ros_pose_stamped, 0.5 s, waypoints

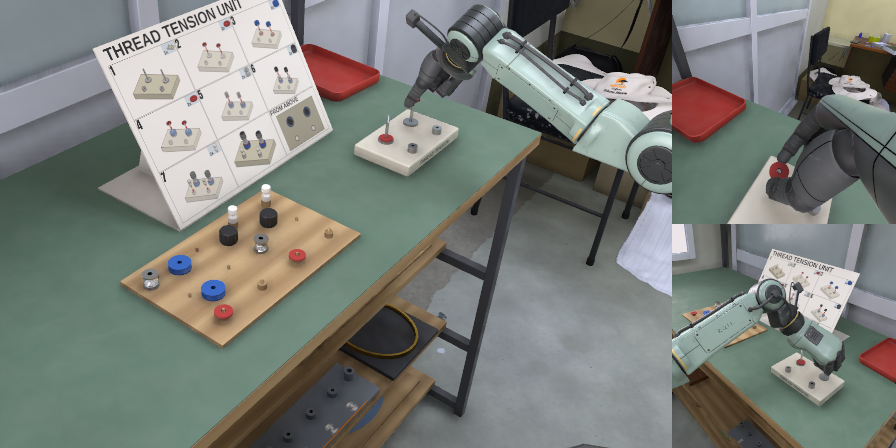R 673 -89 87, 47 10 -88, 21 -98 0, 11, tips 20 34 149, 21 75 150, 8 53 86, -13 49 77. Camera 4 1029 721, 48 -64 -59, -77 -63 6
pose: {position: {x: 0.6732, y: -0.0890, z: 0.0874}, orientation: {x: -0.964, y: -0.100, z: -0.245, w: 0.027}}
gripper: {position: 0.0112}
thumb: {thumb_x: 0.0198, thumb_y: 0.0337, thumb_z: 0.1487}
index: {index_x: 0.0208, index_y: 0.0751, index_z: 0.1499}
middle: {middle_x: 0.0083, middle_y: 0.0529, middle_z: 0.0864}
ring: {ring_x: -0.0134, ring_y: 0.0486, ring_z: 0.0768}

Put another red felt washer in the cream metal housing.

pose: {position: {x: 0.6732, y: -0.0890, z: 0.0747}, orientation: {x: -0.964, y: -0.100, z: -0.245, w: 0.027}}
gripper: {position: 0.0079}
thumb: {thumb_x: 0.0197, thumb_y: 0.0360, thumb_z: 0.1482}
index: {index_x: 0.0208, index_y: 0.0730, index_z: 0.1500}
middle: {middle_x: 0.0082, middle_y: 0.0528, middle_z: 0.0862}
ring: {ring_x: -0.0134, ring_y: 0.0486, ring_z: 0.0776}
